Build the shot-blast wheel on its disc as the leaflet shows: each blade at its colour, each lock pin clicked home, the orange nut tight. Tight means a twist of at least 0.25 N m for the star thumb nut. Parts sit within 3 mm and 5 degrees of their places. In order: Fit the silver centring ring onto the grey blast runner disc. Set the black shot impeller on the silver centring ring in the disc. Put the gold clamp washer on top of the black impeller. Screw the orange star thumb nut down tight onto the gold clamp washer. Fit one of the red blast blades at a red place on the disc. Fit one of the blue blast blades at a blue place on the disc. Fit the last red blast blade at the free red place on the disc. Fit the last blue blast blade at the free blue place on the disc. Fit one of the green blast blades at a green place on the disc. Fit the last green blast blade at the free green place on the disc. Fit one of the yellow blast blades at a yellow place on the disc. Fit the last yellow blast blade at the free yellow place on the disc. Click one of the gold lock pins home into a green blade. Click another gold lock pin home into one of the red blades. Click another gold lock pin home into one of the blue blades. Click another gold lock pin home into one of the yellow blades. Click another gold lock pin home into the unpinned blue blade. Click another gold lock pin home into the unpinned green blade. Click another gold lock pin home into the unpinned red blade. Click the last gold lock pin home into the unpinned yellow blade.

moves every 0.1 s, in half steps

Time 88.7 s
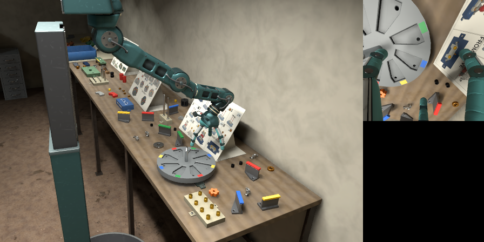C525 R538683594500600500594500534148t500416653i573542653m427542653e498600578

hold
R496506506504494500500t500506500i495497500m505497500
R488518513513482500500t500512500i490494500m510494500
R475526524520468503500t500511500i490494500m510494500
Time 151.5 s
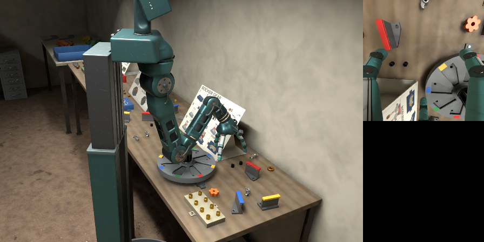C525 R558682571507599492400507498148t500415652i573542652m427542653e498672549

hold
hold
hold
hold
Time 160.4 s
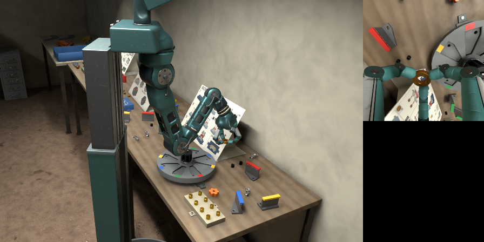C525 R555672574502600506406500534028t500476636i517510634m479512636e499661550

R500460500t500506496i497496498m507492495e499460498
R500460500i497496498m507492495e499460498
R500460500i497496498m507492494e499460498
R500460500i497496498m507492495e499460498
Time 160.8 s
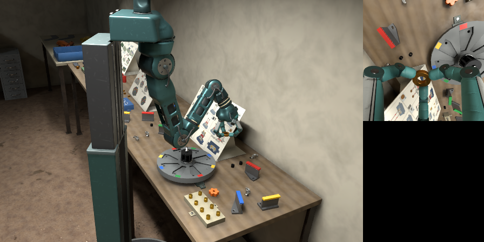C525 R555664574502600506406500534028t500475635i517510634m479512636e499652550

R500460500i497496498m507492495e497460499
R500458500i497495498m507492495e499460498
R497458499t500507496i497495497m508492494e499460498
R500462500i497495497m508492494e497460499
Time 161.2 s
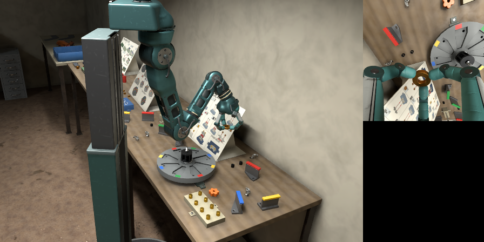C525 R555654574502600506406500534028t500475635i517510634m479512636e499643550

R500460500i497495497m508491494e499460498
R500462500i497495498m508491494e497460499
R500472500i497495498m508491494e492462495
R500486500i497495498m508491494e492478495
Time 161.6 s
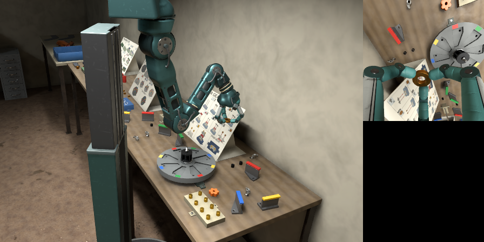C525 R555647574502600506406500534028t500475635i517510634m479512636e498634549

Rt500508496i497495497m508491494
Ri497494497m508491494
R500498500i496494497m508491494
Rt500508495i496494497m509491493
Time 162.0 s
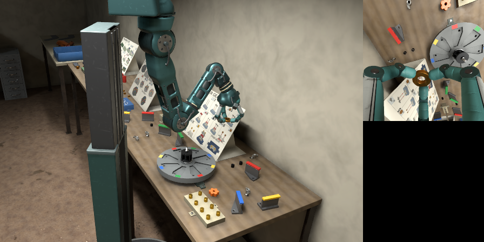C525 R555646574502600506406500534028t500476635i517510634m479512636e498634549

Ri496494497m509491493
R488504502i496494497m508491493
R467516504500498500500i496494497m508491493
R440530505497494499500i496494497m508490493
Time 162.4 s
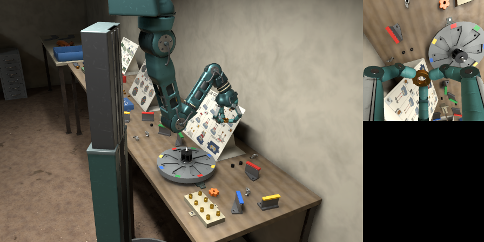C525 R551648575502600506406500533028t500476635i517510634m479512635e495634548

R417542507496490500500i496494497m508490493
R403548509496490501500i496494497m508490493
R398552506496488501500i496494497m508490493
R398554502496486501500t500509495i496493496m509490493
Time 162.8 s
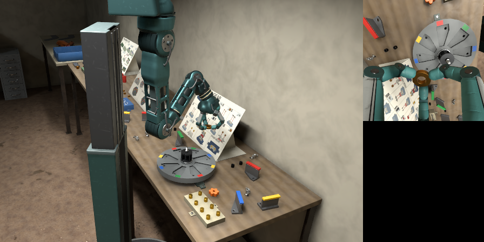C525 R534657576502600503404501527028t500476635i517510634m479512635e479637536

R400558501497486503500t500510494i495493495m510489492
R415560500499488503500i495493496m510489492
R438564500499490503500i495493496m510489492
R464562501i495493496m510489492
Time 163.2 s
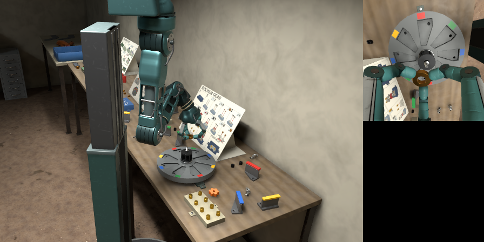C525 R513671576502600500401501516028t500476635i517510634m479512635e473635520

R484554502501498504500i495493496m510489492
R496538500i495493496m510489492
R500516500i495493496m510489492
Ri495493496m510489492
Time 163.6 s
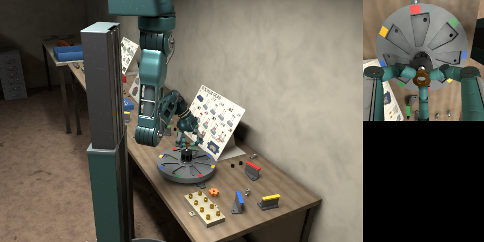C525 R511680576500600500401500516028t500476635i517510634m479512635e473634516

Ri495493496m510489492
Ri495493496m510489492
R500504500i495493496m510489492
R500514500i495493496m510489492
R502524499497500499500i495493496m510489492
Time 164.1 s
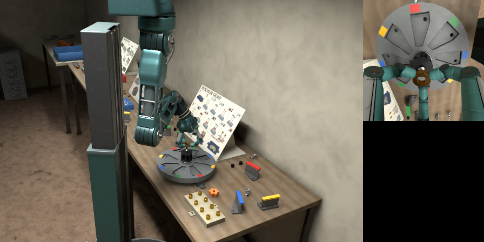C525 R511681576500600501401500516028t500476635i517510634m479512635e473634516

R502532499i495493496m510489492
R500530500i495492496m510489492
R498524501i495492496m510489492
R500514500i496492496m510489492
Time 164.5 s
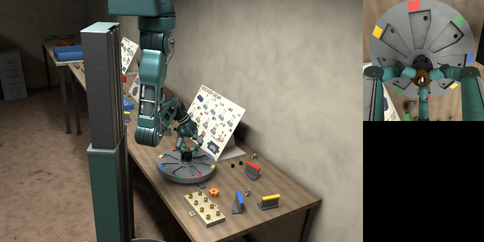C525 R511688576500600500401500516028t500476635i517510634m479512635e473634516

R499506498i496492496m510489492
Rt500511494i496492496m510489492
Ri496492496m510489492
Ri496492496m510489492
Rt500505497i498496498m505494496
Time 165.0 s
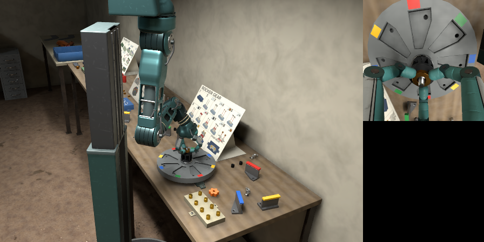C525 R511688576500600500401500516028t500476635i517510634m479512635e473634516

Rt500499500i499500500m501500500
Ri501500500m499500500
Rt500498500i502501500m499501500
Rt500498500i503501500m498501500
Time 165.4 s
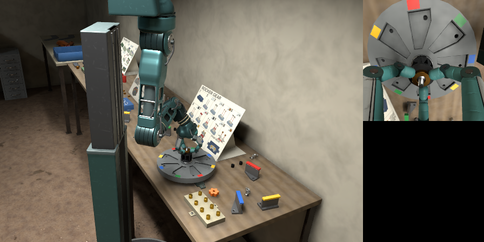C525 R511688576500600500401500516031t500474636i517510634m478513636e473634516

Rt500497500i503502500m498501500
Rt500497499i503502500m497502499
Rt500498500i504502501m498501500
Ri504502501
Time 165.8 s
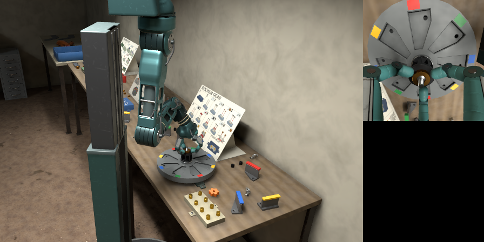C525 R511688576500600500401500516038t500471635i521512634m475514636e473634516

Ri504502502
R500488500t500500501
R501464497501498502500
R504434494501500502500i501501501
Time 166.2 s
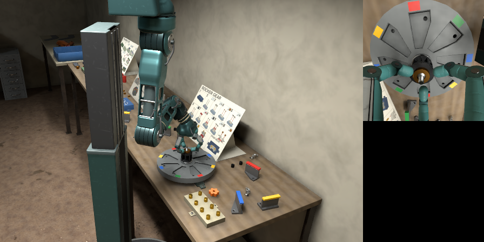C525 R511685575500600500401500515042t500470636i525514636m475515636e472634516

R510408492502506499500
R531408480504522499500
R559430459504540499500
R578458447504552499500
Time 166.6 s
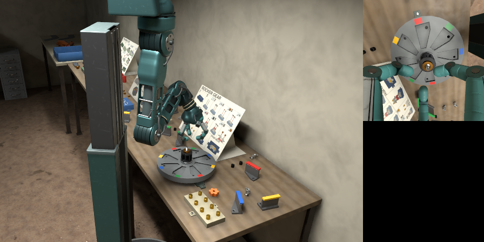C525 R518667571501600503405500531042t500470637i525515636m475515636e471635522

R585486447501554497500
R579502453499548498500
R562508466499538498500
R539508479499524498500
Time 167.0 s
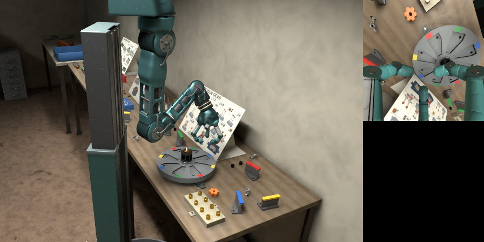C525 R534665561502600504421499562042t500470637i525515636m475515636e474637531

R517504489
hold
R500500500
hold
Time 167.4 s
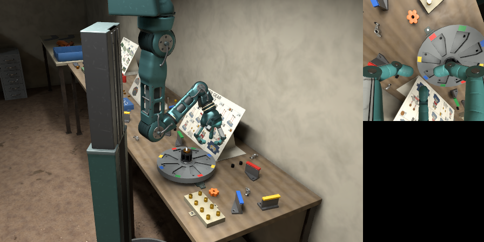C525 R536666560503600504424500565042t500470637i525515636m475515636e475637532

Rt500498502i502501502m498501503
Rt500488510i512507511m488507511
Rt500469517i529517517m471517517
Rt500457513i538522513m462522513
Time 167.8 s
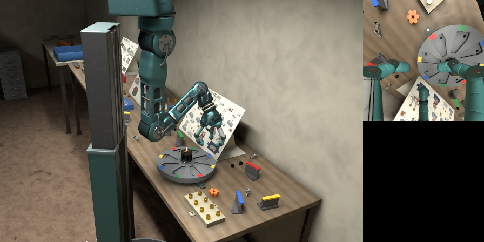C525 R536666560503600504424500565072t500456648i538522648m461522648e475637532

Rt500460505i533519505m467519505
Rt500476499i520512499m480512499
hold
hold
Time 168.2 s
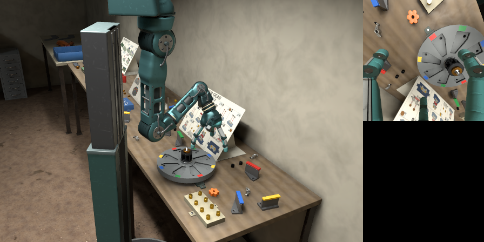C525 R536666560503600504424500565148t500416653i572541653m428542653e475637532

hold
B496500498
B484500491
B469500482
